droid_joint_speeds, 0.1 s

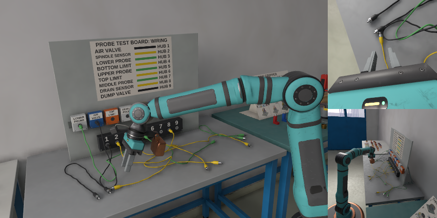R joints -29 6 96 14 59 141, 675 395 87, 17 33 -93, 89 -45 0, 33. Base. Camera 12 948 582, 61 -74 -30, -78 -62 -5

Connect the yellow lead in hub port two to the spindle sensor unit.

[-0.07, 0.10, 0.13, -0.02, -0.26, 0.12, 0.73, 0.000, 0.000, 0.00]
